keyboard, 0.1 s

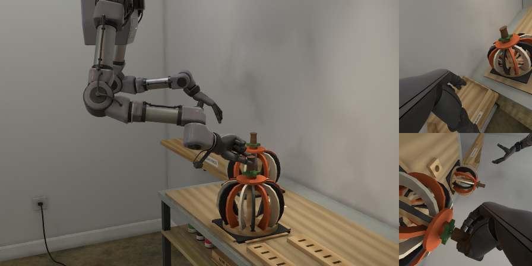R 164 450 1607, 89 43 -12, 11 5 99, 20, tips 16 29 124, 22 64 125, 5 64 125, -12 43 56, -28 40 51. L 33 438 2269, 0 100 0, -100 0 -3, 96, tips 15 12 123, 26 -105 124, 5 -106 125, -16 -106 122, -40 -102 103. Base. Camera 697, 0 21 98, 100 0 0

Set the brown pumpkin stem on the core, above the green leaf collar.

R> a1 f2 x15
